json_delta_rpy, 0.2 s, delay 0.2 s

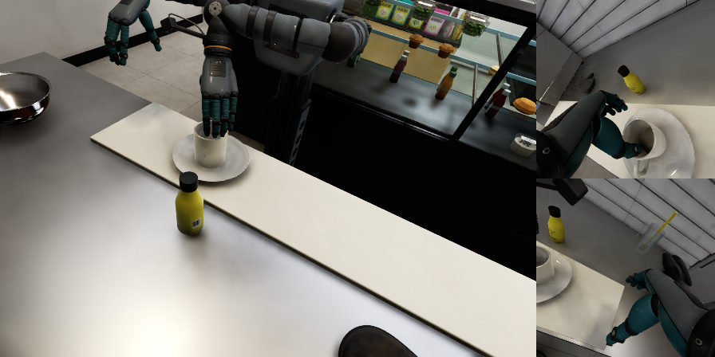R 447 -242 209, 0 14 -99, 100 -5 -1, 96, tips 15 -13 123, 21 106 124, 4 106 125, -13 107 122, -28 104 102. L 509 18 158, 1 -1 -100, -79 -61 0, 72, tips 15 -4 125, 21 -89 126, 4 -94 125, -13 -94 122, -28 -96 107. Camera 1007 371 575, -68 -25 -69, -47 87 15

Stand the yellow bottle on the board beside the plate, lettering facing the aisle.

{"right": {"position": {"x": 0.3, "y": 0.3, "z": -0.1}}, "left": {"position": {"x": 48.2, "y": 20.6, "z": 6.9}, "rotation": {"roll": -2.7, "pitch": -1.3, "yaw": -3.1}, "grip": 0.65, "thumb": {"thumb_x": 0.1, "thumb_y": -5.9, "thumb_z": -0.1}, "index": {"index_x": 0.0, "index_y": 1.0, "index_z": 0.1}, "middle": {"middle_x": 0.0, "middle_y": -0.4, "middle_z": 0.0}, "ring": {"ring_x": 0.0, "ring_y": 2.7, "ring_z": 0.0}, "little": {"little_x": 0.5, "little_y": 2.6, "little_z": 0.9}}}
